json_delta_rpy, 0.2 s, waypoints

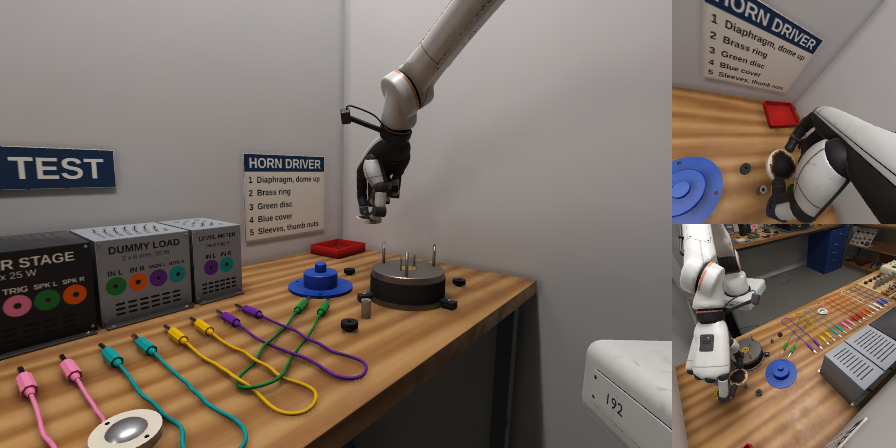R 380 -586 928, 4 6 -100, 21 -98 -5, 31, tips 23 30 158, 23 101 158, 9 64 89, -14 60 80, -31 59 73. Base. Camera 422 260 1038, 4 -99 -14, -100 -4 0

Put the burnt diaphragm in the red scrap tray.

{"arm": {"position": {"x": 18.7, "y": -48.9, "z": -2.2}, "rotation": {"roll": -2.6, "pitch": -2.3, "yaw": -3.5}, "grip": 0.11, "thumb": {"thumb_x": 0.5, "thumb_y": 5.1, "thumb_z": -1.5}, "index": {"index_x": 0.7, "index_y": -3.8, "index_z": -1.5}, "middle": {"middle_x": 0.0, "middle_y": 0.0, "middle_z": -0.1}, "ring": {"ring_x": -0.2, "ring_y": 0.3, "ring_z": -0.4}, "little": {"little_x": 0.5, "little_y": 0.0, "little_z": 0.0}}, "base": {"forward": 0.0, "left": 0.1, "turn_left": 0.0}}
